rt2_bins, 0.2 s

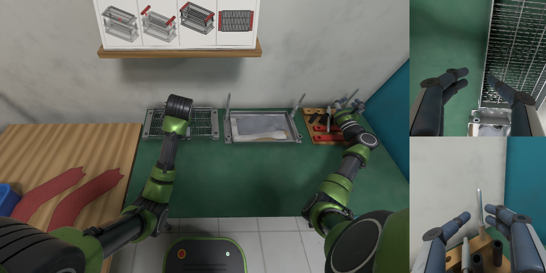R 702 -655 937, 85 -53 0, -53 -85 0, 25, tips 0 -22 145, 12 20 147, -12 20 147. L 574 77 881, 0 0 -100, 100 0 0, 33, tips 0 26 146, 12 -24 146, -12 -25 147. Base. Head 0 55. Camera 106 -2 1518, 57 0 -82, 0 -100 0

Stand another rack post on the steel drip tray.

0 140 120 123 128 127 127 204 128 128 128 128 128 128 128 128 128 128 128 128 128 128 128 187 128 128 128 128 128 128 128 128 128 128 128 128 128 128
